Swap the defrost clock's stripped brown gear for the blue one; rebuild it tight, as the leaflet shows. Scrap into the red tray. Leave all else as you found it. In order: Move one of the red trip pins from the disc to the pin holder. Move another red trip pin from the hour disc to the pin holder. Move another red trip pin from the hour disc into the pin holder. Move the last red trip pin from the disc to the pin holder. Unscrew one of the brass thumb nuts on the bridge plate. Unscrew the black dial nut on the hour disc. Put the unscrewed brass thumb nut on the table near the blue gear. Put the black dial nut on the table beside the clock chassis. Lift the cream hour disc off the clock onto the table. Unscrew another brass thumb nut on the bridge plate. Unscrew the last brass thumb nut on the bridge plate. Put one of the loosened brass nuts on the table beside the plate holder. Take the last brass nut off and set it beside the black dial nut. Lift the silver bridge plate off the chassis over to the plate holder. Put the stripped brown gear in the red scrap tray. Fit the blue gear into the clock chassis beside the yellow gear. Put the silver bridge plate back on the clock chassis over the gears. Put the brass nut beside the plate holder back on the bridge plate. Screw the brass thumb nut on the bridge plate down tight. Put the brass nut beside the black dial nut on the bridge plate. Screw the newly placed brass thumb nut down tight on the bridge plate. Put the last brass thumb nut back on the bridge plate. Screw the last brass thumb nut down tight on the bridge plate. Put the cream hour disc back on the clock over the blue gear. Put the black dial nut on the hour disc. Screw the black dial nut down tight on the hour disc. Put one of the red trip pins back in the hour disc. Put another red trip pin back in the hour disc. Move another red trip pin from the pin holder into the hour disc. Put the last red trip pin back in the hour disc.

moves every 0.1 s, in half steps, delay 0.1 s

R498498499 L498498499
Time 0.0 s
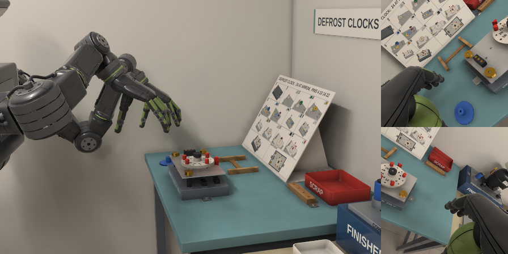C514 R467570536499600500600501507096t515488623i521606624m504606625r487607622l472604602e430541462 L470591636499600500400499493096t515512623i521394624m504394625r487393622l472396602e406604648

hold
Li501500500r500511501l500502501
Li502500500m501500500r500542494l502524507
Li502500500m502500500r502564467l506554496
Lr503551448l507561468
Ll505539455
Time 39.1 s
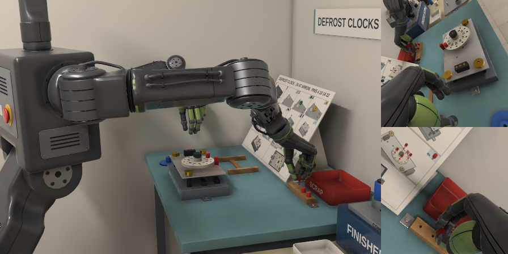C514 R570616565502600501595497531002t515539624i525556625m506555624r490543556l478542551e526537488 L494597638500600500449500586036t515478625i524428625m507428625r490460566l479461560e416562639

R497506497
R499506498
R501506498
R500504500
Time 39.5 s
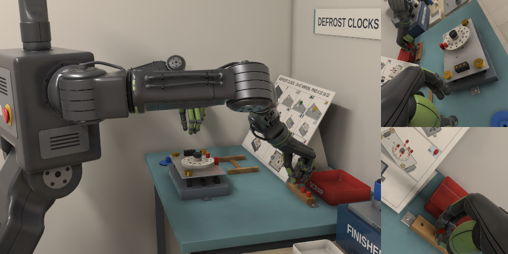C514 R570618564504600503595495531002t515539624i525556625m506555624r490543556l478542551e526538487 L494597638500600500449500586036t515478625i524428625m507428625r490460566l479461560e416562639

R498502499
R496502499t503511496i497491497m500497499
R497502497
hold
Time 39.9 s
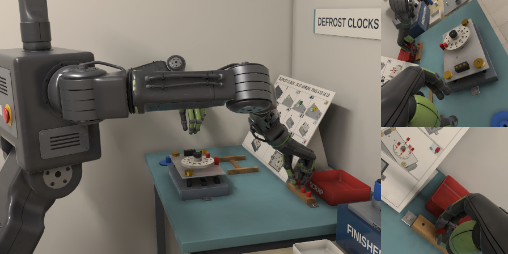C514 R570619565504600503595495531002t515538624i524557625m506555625r490543556l478542551e526539488 L494597638500600500449500586036t515478625i524428625m507428625r490460566l479461560e416562639

hold
R498498499
hold
R498500499
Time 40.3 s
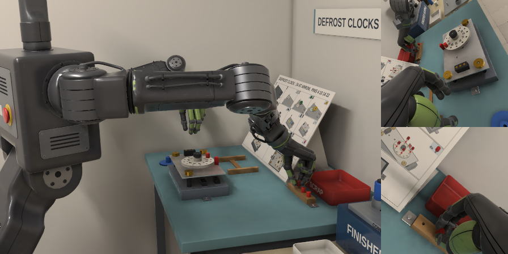C514 R570619565504600503595495531003t515538624i524557626m506555625r490543556l478542551e526539488 L494597638500600500449500586036t515478625i524428625m507428625r490460566l479461560e416562639

R498504499
R499508498t502508497i498493497m500497499
R499506498t501503499i499498499m500499500
Rt500499500i500501500m500501500
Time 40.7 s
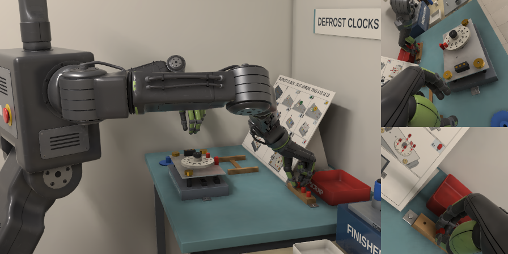C514 R570621564504600503595495531003t515538624i523557625m506555625r490543556l478542551e526540488 L494597638500600500449500586036t515478625i524428625m507428625r490460566l479461560e416562639

Rt500497500i500503500m500504500
Rt500495500i500505500m500506500
R498498499500502500500t500493500i500506500m500508500r500500503l500498504
R498496499t500495500r500499503l500499503
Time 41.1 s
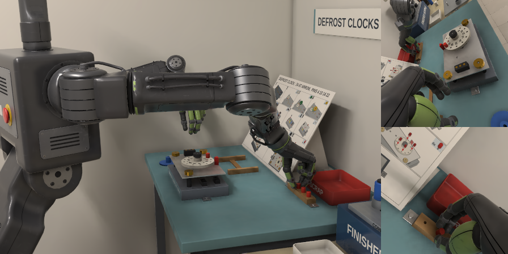C514 R570621564504600503595495531012t515534624i523561625m506560625r490543556l478542551e526540488 L494597638500600500449500586036t515478625i524428625m507428625r490460566l479461560e416562639

R499482498i500502500m500503500r500498507l501498506
R499464498r500499504l500500503
R497438497r500500504l500500503
R494420498r500500502l500500502e499456489
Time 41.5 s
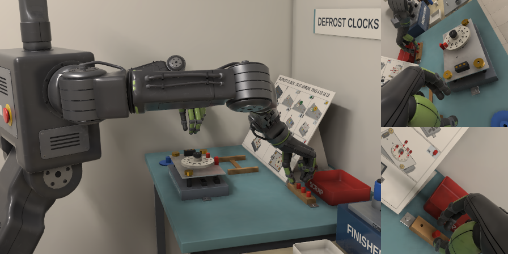C514 R570616565504600503595495530019t515530624i524564626m506564625r490541562l478540557e526538487 L494597638500600500449500586036t515478625i524428625m507428625r490460566l479461560e416562639

R482412505500498500500r500500502e497448491
R466420509500494500500r500500502
R456446514498482499500r500500502l501500501
R449474518498470501500
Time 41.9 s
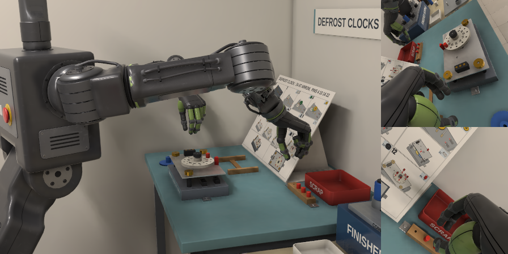C514 R565599566505600504594494534019t515530624i524564626m506564625r490541565l478540558e525528484 L494597638500600500449500586036t515478625i524428625m507428625r490460566l479461560e416562639

R439492523498464501500r500499501
R429496527498464501500l500499501
R423498527498464501500
R423498527499464502500
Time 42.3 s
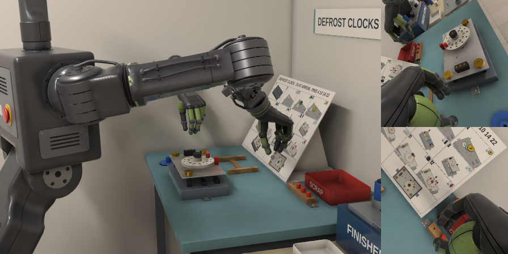C514 R550597572503600502580496560019t515530624i524564626m506564625r490540566l478539560e525525483 L494597638500600500449500586036t515478625i524428625m507428625r490460566l479461560e416562639

R423500527499464502500
R423500527498464501500
R425498527498464501500
R425498527498464501500e496492526
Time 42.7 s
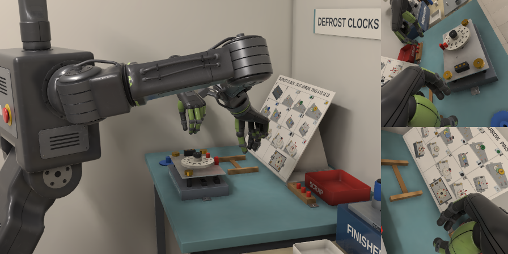C514 R535597578501600502563498577019t515530624i524564626m506564625r490540566l478539560e525525484 L494597638500600500449500586036t515478625i524428625m507428625r490460566l479461560e416562639

R423498527498464501500e495492530
R423498527499466502500e495494530
R427498526499468502500
R437498523498470499500
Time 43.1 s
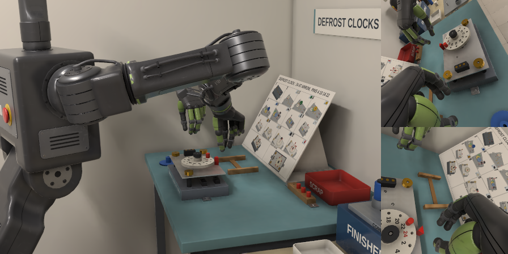C514 R519597584500600501541499591019t515530624i524564626m506564625r490540566l478539560e524523490 L494597638500600500449500586036t515478625i524428625m507428625r490460566l479461560e416562639

R456502516500478500500
R475504507500488500500
R489504501
hold
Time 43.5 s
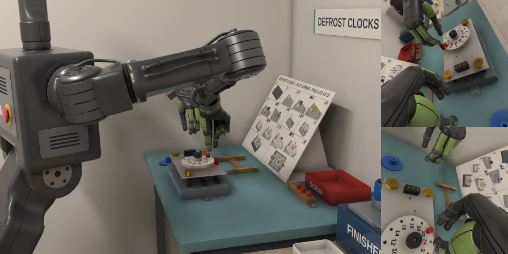C514 R511598588501600500528500596019t515530624i524564626m506564625r490540566l478539560e523523494 L494597638500600500449500586036t515478625i524428625m507428625r490460566l479461560e416562639

hold
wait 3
R499498496
hold
hold
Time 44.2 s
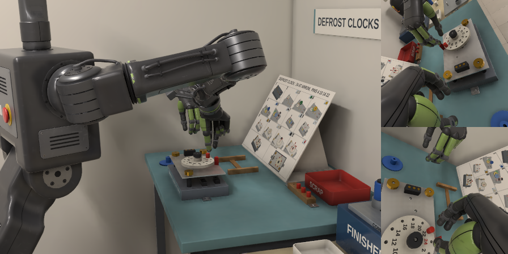C514 R511598587500600500528500596019t515530624i524564626m506564625r490540566l478539560e523523494 L494597638500600500449500586036t515478625i524428625m507428625r490460566l479461560e416562639

hold
R493508504500496500500
R486518511500494500500
R489524507500496500500
R496524501
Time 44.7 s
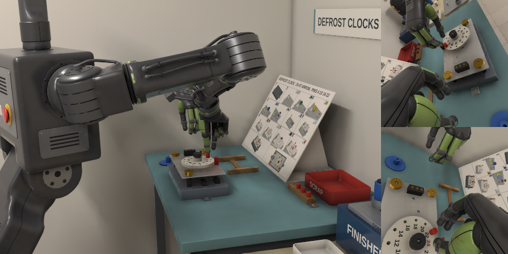C514 R509601589500600500525500597019t515530624i524564626m506564625r490540566l478539560e523525497 L494597638500600500449500586036t515478625i524428625m507428625r490460566l479461560e416562639

R497516497
Rt500504501i500494500m500496501
R499500498
R499498498500498500500t500504500i500494500m500495500
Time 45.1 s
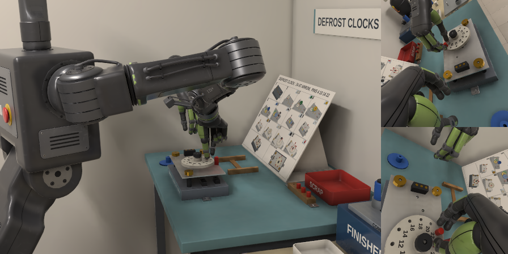C514 R509604589500600500525500597018t515531624i524563626m506564625r490540566l478539560e523527497 L494597638500600500449500586036t515478625i524428625m507428625r490460566l479461560e416562639

Rt500506500i500494500m500494500
Rt500506500i500494500m500494500
Rt500503500i500497500m500495500
Rt500499499i500499499m500494500
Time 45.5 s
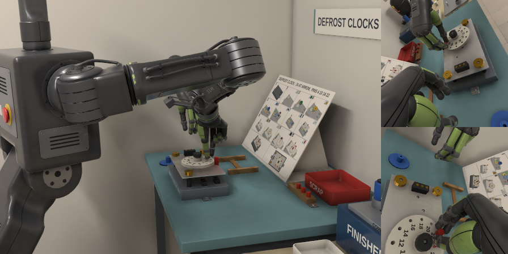C514 R509604589500600500524500597006t515536625i524557626m506556626r490540566l478539560e523527497 L494597638500600500449500586036t515478625i524428625m507428625r490460566l479461560e416562639

Rt501507498i499495498m500498499l501500499
R499498498500498500500t501513496i498493498m500497498r500500497l501500498
Rt501514496l501500497
Rt501512497m499497498r500500497
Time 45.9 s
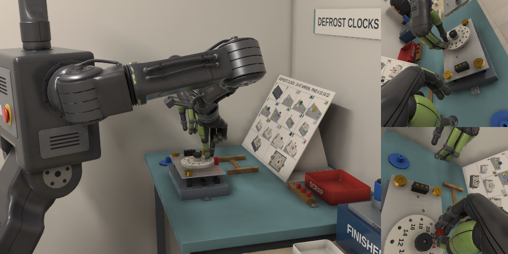C514 R509604589500600500524500597003t515537625i524556626m507555626r490540564l479539558e523527497 L494597638500600500449500586036t515478625i524428625m507428625r490460566l479461560e416562639

Rt502510497i499492497r500500497l501500497
Rm499496498r500500497
Rr500500497l501500498
R499494498r500500497l500500498
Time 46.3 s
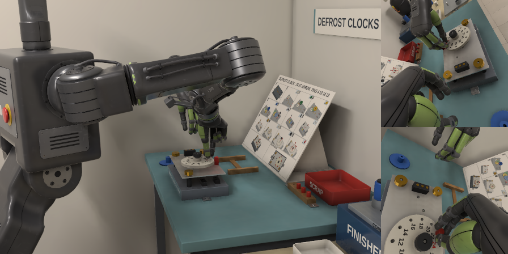C514 R509604589500600500523500597002t514538624i525556626m506554625r490540561l479539555e523527497 L494597638500600500449500586036t515478625i524428625m507428625r490460566l479461560e416562639

R499488498
R499482498i497492497r500501497l500501498
R499478498
R499472498
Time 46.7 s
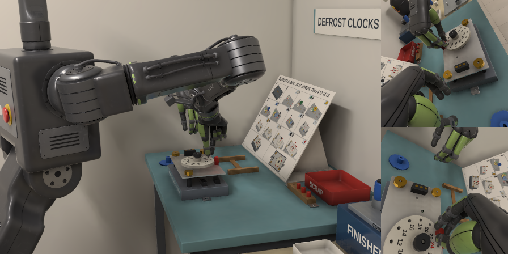C514 R509602589500600500523500597001t514538624i525556626m506553625r490540558l479539553e523525497 L494597638500600500449500586036t515478625i524428625m507428625r490460566l479461560e416562639

R503466497502502501500m500499499r499501499l500501499
R515464492502506501500
R531468488500512500500
R546480485500522500500t503509497i498491497r500502499l500501499
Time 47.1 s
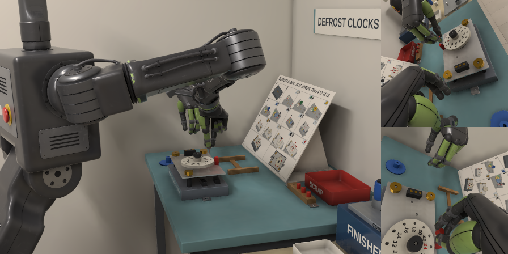C514 R510596589500600501525499597001t514538624i524556626m506553624r490541557l479541552e523522494 L494597638500600500449500586036t515478625i524428625m507428625r490460566l479461560e416562639

R558490482500532500500
R567496480500536500500
R569498479500536500500e501498490
R570498477500534500500e500498492
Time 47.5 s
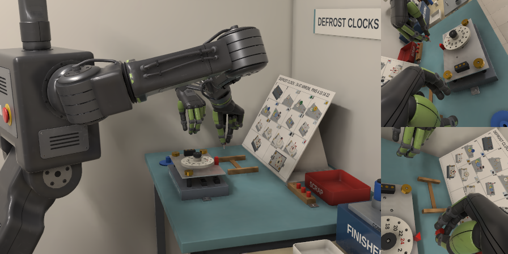C514 R524593585500600500548500588001t514538624i525556626m506553624r490543556l478542551e523521490 L494597638500600500449500586036t515478625i524428625m507428625r490460566l479461560e416562639

R571496478500534500500e501502496
R571498478500536500500e501502498
R571498478500536500500e502508501
R569498479501534498500e501508502
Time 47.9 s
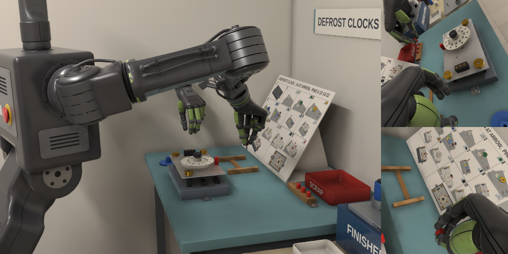C514 R538593581499600500567501574001t514538624i525556626m506553624r490543556l478542551e524521489 L494597638500600500449500586036t515478625i524428625m507428625r490460566l479461560e416562639

R569498479501534498500e500506506
R569498479500534500500t504509497i497490496e500506515
R568496481500536500500
R560500482501536498500
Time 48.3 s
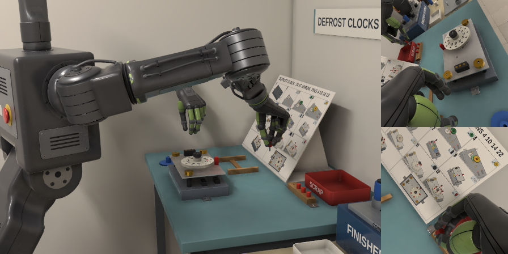C514 R554593576499600500584501554001t514538624i525556626m506553624r490543556l478542551e524522489 L494597638500600500449500586036t515478625i524428625m507428625r490460566l479461560e416562639

R549510483501532498500
R542534486500522500500
R537560488500512500500
R523578492500506500500
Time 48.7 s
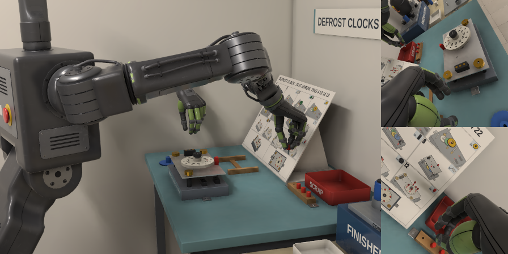C514 R567599573499600500595501533001t514538624i525555626m506553624r490543556l478542551e524527494 L494597638500600500449500586036t515478625i524428625m507428625r490460566l479461560e416562639

R507578498
R498562499t504511497i497490496m501499500
R496538499
R499516498501500498500i497489496
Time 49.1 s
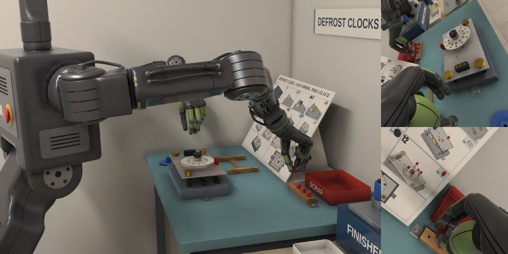C514 R569613573499600500595501531001t514538624i525555626m506553624r490543556l478542551e524534496 L494597638500600500449500586036t515478625i524428625m507428625r490460566l479461560e416562639

Ri497489496
R498498499t504510497i497491497
Ri497490496
Rm500499500
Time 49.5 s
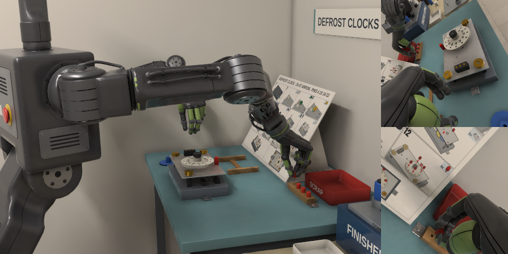C514 R569616572500600500595500531002t515538624i524556626m506554625r490543556l478542551e524536497 L494597638500600500449500586036t515478625i524428625m507428625r490460566l479461560e416562639

Rm499500500
R497500497504500501500 L499490498
R497502495510500503500 L499476498
R500506494509500505500 L503472482500506500500
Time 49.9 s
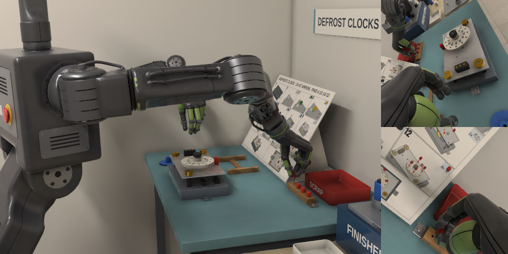C514 R569616573499600501595500531002t515538625i524557626m506553625r490543556l478542551e524536497 L494596638500600500449500586036t515478625i524428625m507428625r490460566l479461560e416562639

R500506494 L516480455500516500500
R499506496 L527490431500526500500
R501504496 L534494416501532498500
R501504498t502511497i498488496m501500500 L531502417502530501500
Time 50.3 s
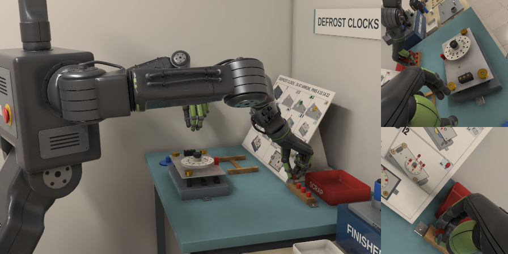C514 R569617572497600505595501531002t515538624i524556626m505553625r490543556l478542551e525537495 L498592630500600500459500591036t515478625i524428625m507428625r490460566l479461560e421560636

R498504499 L525510432502526501500
R496504499m501499500 L514520454500518500500
R496502499t503511496 L505526476e512506489
L500522494
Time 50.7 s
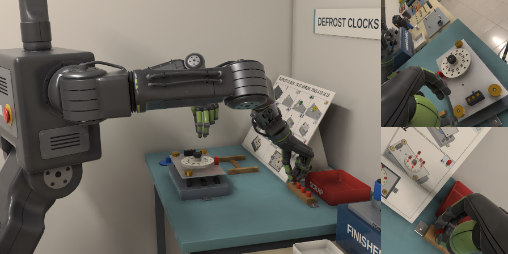C514 R569619572497600505595501531001t514538625i525555626m506554625r490543556l478542551e525538495 L504595616500600501478499597036t515478625i524428625m507428625r490459566l479461560e430561630

Rt504509497i496490496m500499499 L498510501
R498498499
Ri497490496
Ri498490496 L499496498
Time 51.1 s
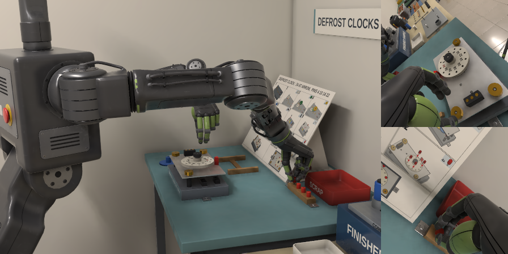C514 R569619572497600505595501531002t515538624i524556626m506554625r490543556l478542551e525538495 L504598615500600500478500598036t515478625i524428625m507428625r490459566l479461560e430562630

hold
hold
R496498499
hold
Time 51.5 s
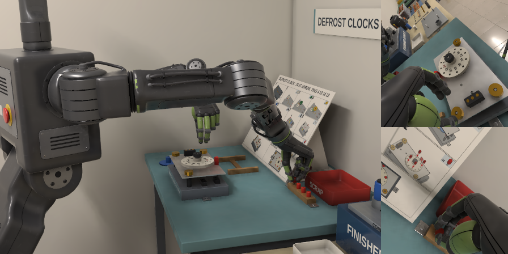C514 R569619572497600505595501531002t515538624i525556626m507554625r490543556l478542551e525538495 L504598615500600500478500598036t515478625i524428625m507428625r490459566l479461560e430562630

hold
hold
R498504499 L501516502500502500500
R498510499t502507498i497492497 L505536506
Rt501502499i499497499 L505546504
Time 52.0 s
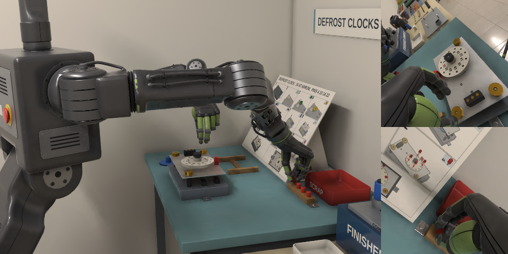C514 R569620572497600505595501531002t515538624i525556626m507554625r490543556l478542551e524539495 L505601615500600500479500598036t515478625i524428625m507428625r490459566l479461560e431563629

R498500499t500499500i500501500m500501500 L499542502
Rt500497500i500503500m500504500 L484526497
Rt500495500i500505500m500506500 L472508496
R496498499501502498500t500492500i499509499m500511501r500500503l500498504 L480498511
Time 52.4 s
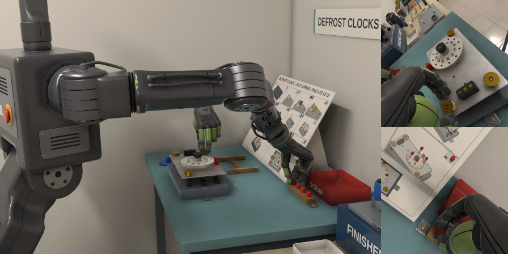C514 R569621572497600505595501531006t515535625i525558626m506556624r490543556l478542551e524539496 L503608615500600500479500598036t515478625i524428625m507428625r490459566l479461560e428567629

R496494499t500495500i499506499m500507501r500499504l500499503 L496496528
R498482499t500492500i499509500m500510501r500498507l501498506 L511498524
R501462498i500505500 L523498515m499504499
R499434498r500500503l500500503 L526498512m498507499
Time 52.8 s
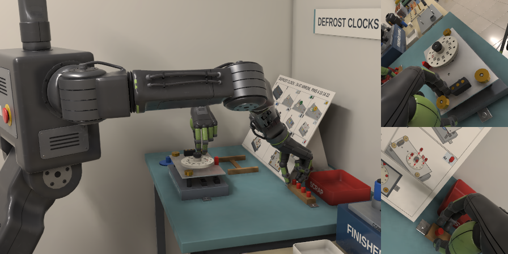C514 R569619572498600505595500530025t515527625i524568626m506567626r490541562l478540556e525537495 L504608619500600500479500598039t515478625i524427626m507422626r490459566l479461560e431565628

R494412500i500501500m500501500r500500502l500500502 L526498512i499503500m499508499
R476402503r500500502l500500502 L524498516i499507499m500504499
R454410507e494442492 L523498515i498509499m500500499
R423440512498504501500e492454506 L516498488i499510499m500498500
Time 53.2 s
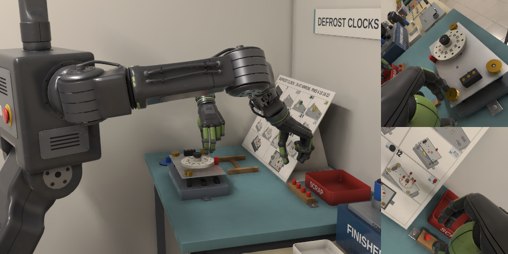C514 R567603572498600506595500530030t515525625i524570626m507569626r490541564l478539558e525529491 L509608621500600500479500598038t515479625i524422626m506430625r490459566l479461560e437561625

R397474515496506499500r500499501e491468516 L509496457i499507499
R386492518496504499500e492482527 L491498445i501500500
R387498516496504499500e490484534 L474498455i500497500
R388500518498504499500 L468498474
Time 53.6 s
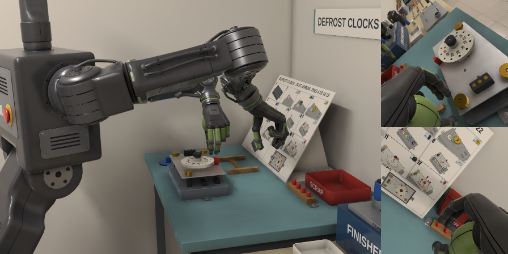C514 R548595575499600504596500527030t515524625i524570626m506569626r490540566l478539559e523521493 L511608615500600500479500598034t515479625i523432625m506428625r490459566l479461560e438562623

R388500518498504501500 L471498491
R386498518498506501500 L473498492t506496500
R387498516498506499500 L474498490t508494499
R392498513496504499500 L474498505t509491499
